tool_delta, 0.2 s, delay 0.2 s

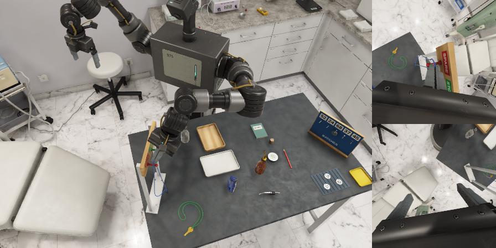R -438 757 957, 0 100 0, 89 0 -45, 110. L -126 921 558, -41 87 -25, -84 -26 48, 2. Base. Camera 2227, -1 78 62, 100 1 0

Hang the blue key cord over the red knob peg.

R500500500 L490509508500500500498 B500500500
